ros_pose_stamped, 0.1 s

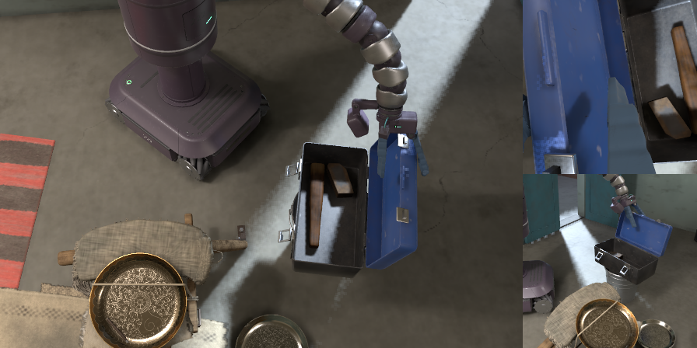R 829 -3 522, 35 -35 -87, -84 -52 -13, 99. Camera 1014 -798 1938, -28 36 -89, 77 63 1
pose: {position: {x: 0.8286, y: -0.0035, z: 0.5215}, orientation: {x: 0.837, y: -0.483, z: 0.247, w: 0.066}}
gripper: {position: 0.0995}

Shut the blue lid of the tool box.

pose: {position: {x: 0.8146, y: -0.0150, z: 0.5272}, orientation: {x: 0.842, y: -0.476, z: 0.240, w: 0.086}}
gripper: {position: 0.0984}
